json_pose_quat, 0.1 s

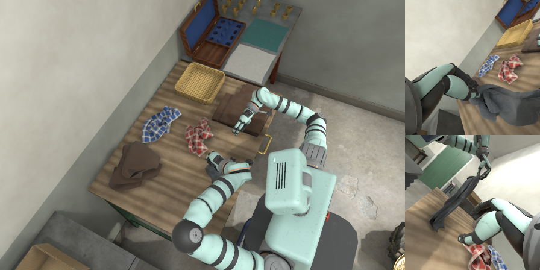R 405 -326 927, 15 55 -82, 22 79 57, 49, tips 13 9 104, 17 70 105, 4 70 105. L 416 -67 1072, 25 -9 -96, -91 31 -26, 0, tips 10 -30 105, 18 -42 105, 1 -42 105. Base. Camera 185 371 2148, 26 -43 -86, -89 -45 -5
{"right": {"position": [0.405, -0.326, 0.927], "rotation": [0.040, 0.129, 0.945, 0.299], "gripper": 0.049, "thumb": [0.013, 0.009, 0.104], "index": [0.017, 0.070, 0.105], "middle": [0.004, 0.070, 0.105]}, "left": {"position": [0.416, -0.067, 1.072], "rotation": [0.075, -0.576, 0.807, -0.110], "gripper": 0.000, "thumb": [0.010, -0.030, 0.105], "index": [0.018, -0.042, 0.105], "middle": [0.001, -0.042, 0.105]}, "base": [0.000, 0.000, 0.000]}

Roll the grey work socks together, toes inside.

{"right": {"middle": [0.004, 0.069, 0.105]}, "left": {"position": [0.418, -0.043, 1.052], "rotation": [0.072, -0.547, 0.827, -0.108], "thumb": [0.018, -0.067, 0.085], "index": [0.015, -0.018, 0.092], "middle": [0.004, -0.032, 0.099]}}
